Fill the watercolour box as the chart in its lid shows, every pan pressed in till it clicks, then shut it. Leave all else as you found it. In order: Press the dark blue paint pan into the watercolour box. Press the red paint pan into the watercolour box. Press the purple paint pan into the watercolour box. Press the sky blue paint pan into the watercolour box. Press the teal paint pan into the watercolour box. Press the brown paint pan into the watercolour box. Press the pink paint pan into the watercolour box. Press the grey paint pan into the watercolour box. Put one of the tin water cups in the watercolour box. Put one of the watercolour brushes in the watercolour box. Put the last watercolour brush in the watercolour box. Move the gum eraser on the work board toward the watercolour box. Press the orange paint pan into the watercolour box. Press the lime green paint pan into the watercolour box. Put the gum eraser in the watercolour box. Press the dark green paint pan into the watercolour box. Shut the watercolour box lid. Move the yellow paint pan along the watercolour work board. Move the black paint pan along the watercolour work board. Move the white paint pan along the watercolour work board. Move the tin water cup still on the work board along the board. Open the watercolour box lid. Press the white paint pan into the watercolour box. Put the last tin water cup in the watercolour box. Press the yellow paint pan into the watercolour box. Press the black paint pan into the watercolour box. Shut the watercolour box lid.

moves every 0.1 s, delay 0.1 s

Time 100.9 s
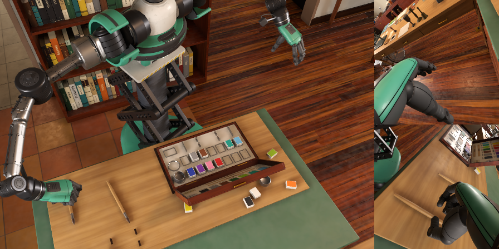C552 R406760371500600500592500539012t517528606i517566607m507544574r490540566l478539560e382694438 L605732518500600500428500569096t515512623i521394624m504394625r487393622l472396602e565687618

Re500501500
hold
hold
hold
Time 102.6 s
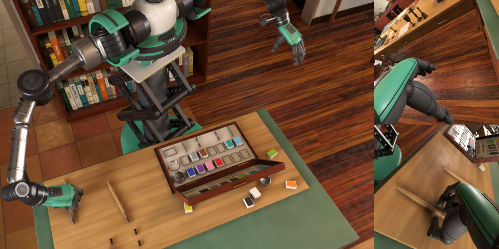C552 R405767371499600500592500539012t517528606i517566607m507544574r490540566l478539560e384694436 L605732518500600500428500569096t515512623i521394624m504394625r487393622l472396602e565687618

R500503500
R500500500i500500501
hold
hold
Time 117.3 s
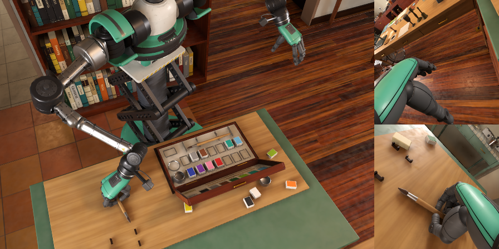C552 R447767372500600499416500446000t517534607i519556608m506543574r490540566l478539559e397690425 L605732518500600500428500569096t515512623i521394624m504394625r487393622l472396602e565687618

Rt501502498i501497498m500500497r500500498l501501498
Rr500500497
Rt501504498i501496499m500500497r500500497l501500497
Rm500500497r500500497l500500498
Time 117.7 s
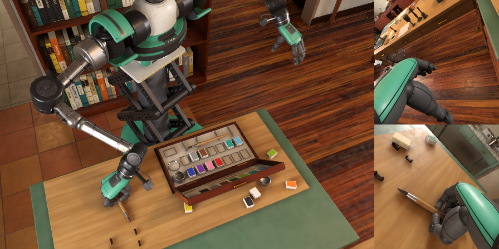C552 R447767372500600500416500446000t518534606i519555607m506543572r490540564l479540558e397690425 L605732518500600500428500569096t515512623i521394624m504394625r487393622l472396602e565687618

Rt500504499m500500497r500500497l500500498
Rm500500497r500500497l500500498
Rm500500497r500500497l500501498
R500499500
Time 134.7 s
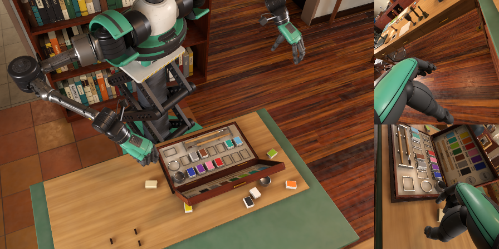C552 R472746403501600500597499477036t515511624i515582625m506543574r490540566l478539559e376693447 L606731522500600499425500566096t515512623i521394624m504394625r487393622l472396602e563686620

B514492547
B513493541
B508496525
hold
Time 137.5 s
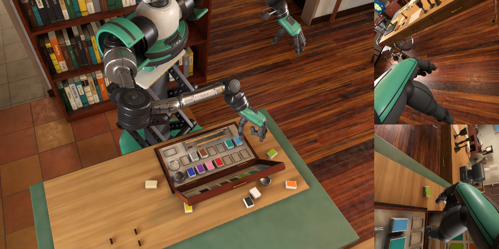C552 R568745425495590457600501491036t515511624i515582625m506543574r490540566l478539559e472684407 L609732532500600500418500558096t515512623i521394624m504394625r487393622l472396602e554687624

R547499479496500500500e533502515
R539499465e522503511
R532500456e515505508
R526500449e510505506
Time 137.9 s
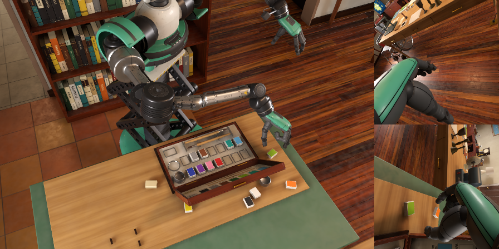C552 R586745413495589455600501490036t515512624i515582625m506543574r490540566l478539559e484685413 L609732532500600500418500558096t515512623i521394624m504394625r487393622l472396602e554687624

R522501447499499499500e510506506
R519509449
R516518455498500499500
R510522470
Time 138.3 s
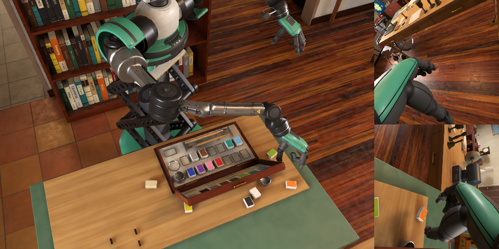C552 R595748393495588454600500491036t515512624i515582625m506543574r490540566l478539559e490689417 L609732532500600500418500558096t515512623i521394624m504394625r487393622l472396602e554686625

R504521485498500500500
R500513494
hold
hold
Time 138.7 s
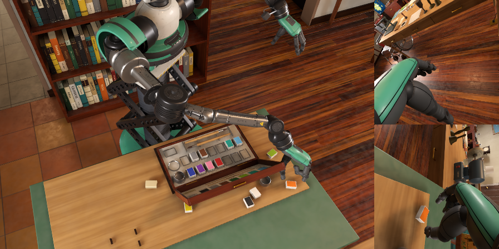C552 R596754389495588452600500491036t515512624i515582625m506543574r490540566l478539559e492693418 L609732532500600500418500558096t515512623i521394624m504394625r487393622l472396602e554686625

R499500499
hold
hold
R499505498t500505500i500495500
R498511496
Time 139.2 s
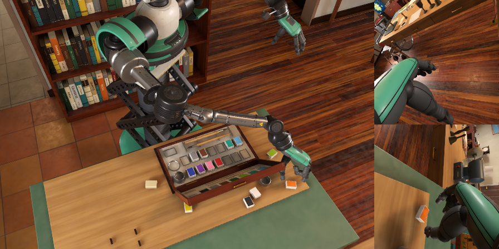C552 R596754389496588452600500491036t515512624i515582625m506543574r490540566l478539559e492693418 L609732532500600500418500558096t515512623i521394624m504394625r487393622l472396602e554686625

R499514496t500505500i500495500
R499514497t500504500i500495500
R500511499t500504500i500495500
R500508500i500495500
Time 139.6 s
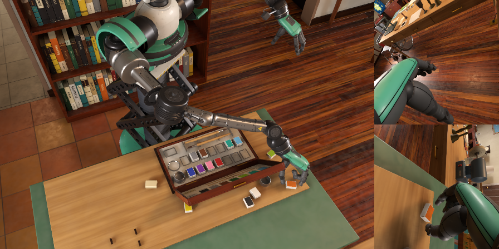C552 R596760387495588452600500491027t515517624i515575625m506543574r490540566l478539559e492696419 L609732532500600500418500558096t515512623i521394624m504394625r487393622l472396602e554686625

Rt500504500i500495500
Rt500504500i500495500
Rt500504500i500495500
R499498500t500504500i500495500
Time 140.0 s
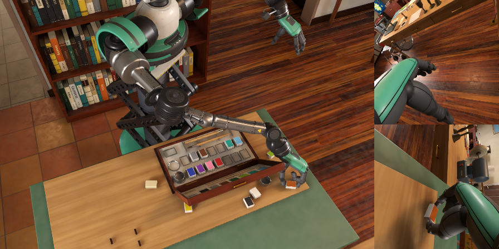C552 R596761388495588452600500491020t515522624i515569625m506543574r490540566l478539559e492697419 L609732532500600500418500558096t515512623i521394624m504394625r487393622l472396602e554686625

R500490500501501499500t500501500i500498500
R500479501t500507499i501493498m500500499r500500499l501500499e497487496
R497467508500503500500t501512497i502488496m500500497r500500497l501500497
R493462517500505500500t501515497i502486496
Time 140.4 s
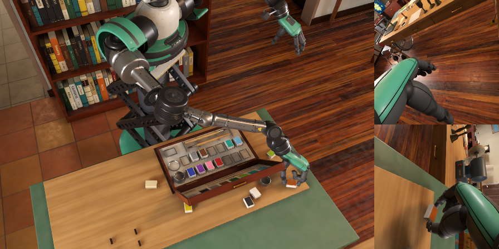C552 R596756388496588453599499490018t515522625i515567625m506543574r490540565l479539559e491692417 L609732532500600500418500558096t515512623i521394624m504394625r487393622l472396602e554687624

R488471529500510500500t501515496i502486496m500500497r500500497
R484486539500515500500m500500497r500500497l501500498
R482496546500517500500m500500497l501501498e504490503
R480499549500516501500m500500497r500500497l500500498
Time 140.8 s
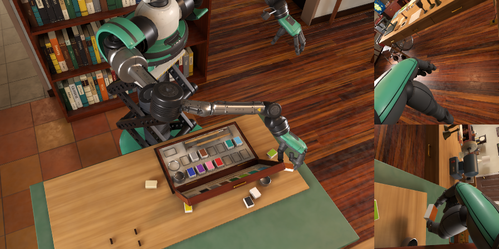C552 R590746401489588454597499474017t515523624i516567625m507544570r491540561l479540556e489686416 L609732532500600500418500558096t515512623i521394624m504394625r487393622l472396602e554687625

R476499548500517501500m500500497r500500497l500500498
R471500545500518501500
R468500534500519500500m500500497r499501498l500501498e505496504
R466500522500519500500
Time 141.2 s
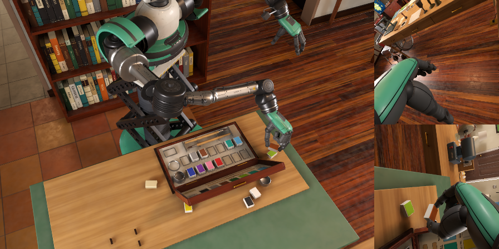C552 R579746420478588458587499452017t515523624i516567625m507544566r491540559l479540553e491685418 L609732532500600500418500558096t515512623i521394624m504394625r487393622l472396602e554687625

R465500509501519501500
R464500499501520501500m500501498r500501499l500501499
R462500489500520501500
R461500482500520501500
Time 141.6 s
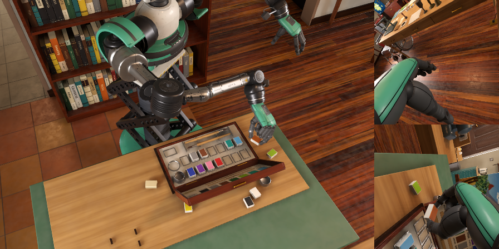C552 R564746423468588466571498429017t515523624i516567625m507544564r490541557l478541552e487685415 L609732532500600500418500558096t515512623i521394624m504394625r487393622l472396602e554687625

R463502480500519501500m500501499r500501499l500500499
R466504481500519501500e484501491
R469510482500517501500e485503492
R473516484500513501500e485506492
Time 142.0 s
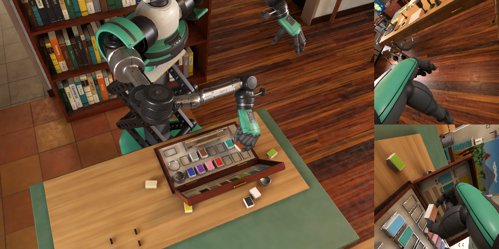C552 R549747415460588476549499413018t515523624i516567625m507545563r490542556l478541551e480686410 L609732532500600500418500558096t515512623i521394624m504394625r487393622l472396602e554686625

R482522490500508500500
R491521495500505500500
R497513498
hold
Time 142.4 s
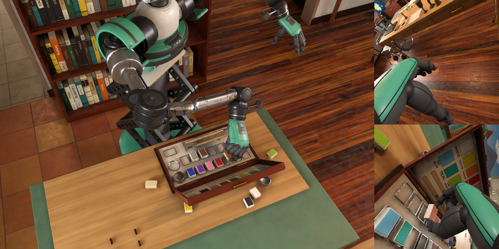C552 R542755412458588481539499408018t515523624i516567625m507545562r490542556l478541551e478690409 L609732532500600500418500558096t515512623i521394624m504394625r487393622l472396602e554687625

hold
Rt502514497r500501499
hold
R499502499500500502500
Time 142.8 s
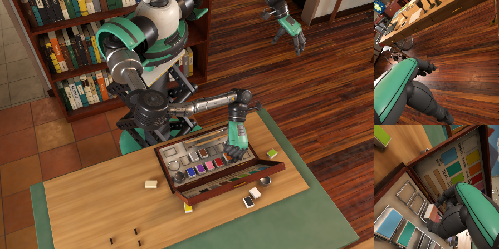C552 R542755412457588481539499408018t516523624i516567625m507545562r490543556l478541551e478690409 L609732532500600500418500558096t515512623i521394624m504394625r487393622l472396602e554687625

R499505497499500503500
R499506498
R500505499
R500504500
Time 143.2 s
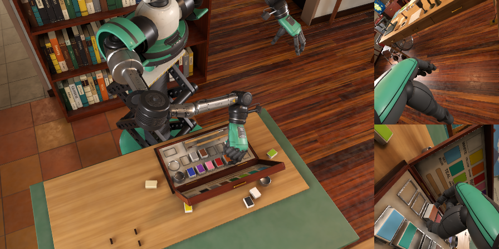C552 R542758411455587480539499408018t516523624i516567625m507545562r490543556l478541551e478691410 L609732532500600500418500558096t515512623i521394624m504394625r487393622l472396602e554687625

R500503500
hold
hold
Rt502517496i501484496
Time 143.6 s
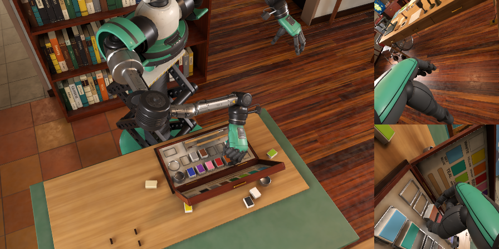C552 R542758411455587480539499408018t516523624i516567625m507545562r490543556l478541551e479691410 L609732532500600500418500558096t515512623i521394624m504394625r487393622l472396602e554687625

R500502500t502521494i502481494
R500503500i503480494
R500504500
R499506500t503521495
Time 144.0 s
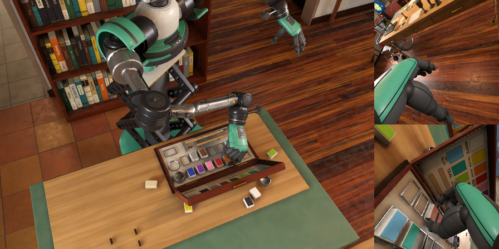C552 R542759411455587480539499408017t514524624i515567625m507545562r490543556l478541551e479691410 L609732532500600500418500558096t515512623i521394624m504394625r487393622l472396602e554687625

R499509500
R499511500
R499512499t506521495
R499514499t504521495i503479494
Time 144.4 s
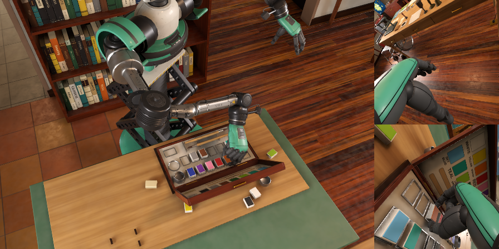C552 R542759411456587479539498408017t512524624i515567625m507545562r490543556l478541551e479692410 L609732532500600500418500558096t515512623i521394624m504394625r487393622l472396602e554687625

R498516499
R499501499
hold
R500502498
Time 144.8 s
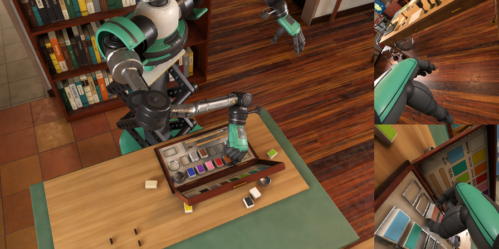C552 R542759411455587480539499408017t513524624i515567625m507545562r490543556l478541551e479692410 L609732532500600500418500558096t515512623i521394624m504394625r487393622l472396602e554687625

hold
hold
hold
R498501499t502511497i502490497
R498499499t500501500i499500500
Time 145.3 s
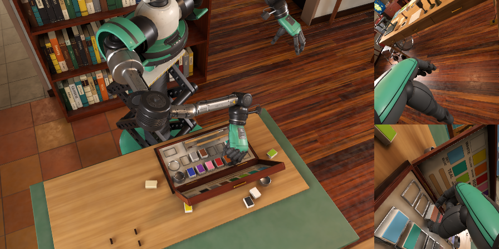C552 R542759411455587480540499408017t513523624i515566625m507545562r490543556l478541551e479692410 L609732532500600500418500558096t515512623i521394624m504394625r487393622l472396602e554687625

R499498500t500499500i500501500
R499496500t499498500i499501500
R499489500t499498500i500502500
R501480500501498499500t499498500i500502500
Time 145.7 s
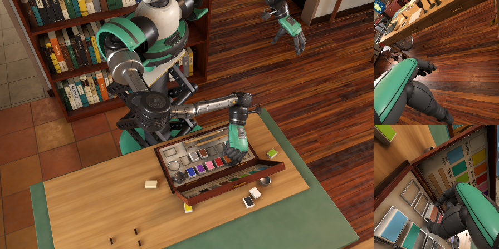C552 R542758411455587480540499408021t513521624i514569626m507545562r490543556l478541551e478691410 L609732532500600500418500558096t515512623i521394624m504394625r487393622l472396602e554687625

R508472502501494499500t501493500i501510500m500499504r500499504l500499503
R515471504502489498500t501490500i500512500m500498507r500499503
R515480504504485498500t502493500i500510500m500499508r500498507l501498506e495487498
R510492503505483499500m500499507r500499504
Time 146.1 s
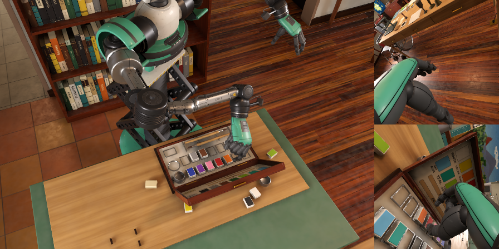C552 R546747412460589477550500413033t514514624i515579626m507544567r490542559l478540553e476686409 L609732532500600500418500558096t515512623i521394624m504394625r487393622l472396602e554687625

R508498502506482499500m500500505l500500503
R508499502506482498500r500500502l500500502
R509498502506482498500
R510498502506482499500m500500501r500500502l501499502
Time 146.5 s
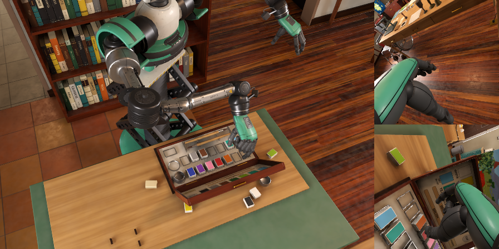C552 R550746413467591475570506429035t515512624i515581626m507543573r490541563l478540558e471685407 L609732532500600500418500558096t515512623i521394624m504394625r487393622l472396602e554687625

R512499502506482499500r500500502
R513500503506482498500
R514500503506483498500l500500501e493498498
R514500503506483498500r500499501
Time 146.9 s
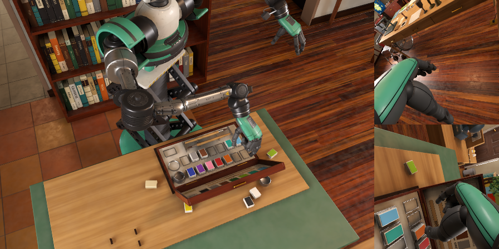C552 R556746414475594475586510451035t515512624i515581626m507543574r490541565l479539559e467685405 L609732532500600500418500558096t515512623i521394624m504394625r487393622l472396602e554687625

R514499503506482498500
R514500503506482498500
R514500502506482499500
R514500502506482499500
